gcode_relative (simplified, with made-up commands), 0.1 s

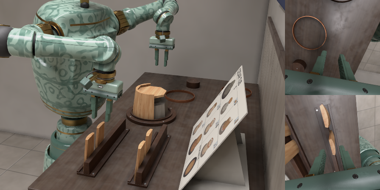R 453 -353 145, -10 -3 -100, -96 -25 10, 34. L 338 247 157, -1 0 -100, -96 -26 1, 30. Base. Camera 1056 -1100 586, -48 80 -36, 85 52 2

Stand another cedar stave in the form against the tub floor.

T1 G91 G1 X-0.6 Y-0.6 Z-6.3
